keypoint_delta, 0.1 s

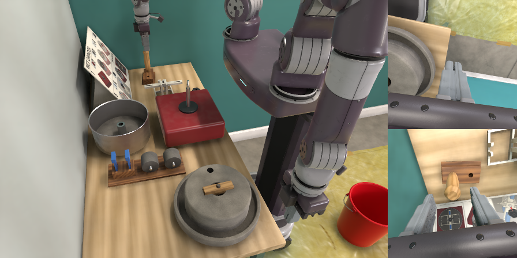R -241 584 1291, 0 100 0, 27 1 -96, 58. L 234 576 339, 0 100 0, 26 0 -97, 1. Base. Camera 1499, 0 66 75, 100 0 0

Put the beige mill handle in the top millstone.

R500527500499501501499501501 L500500500501500496499500504
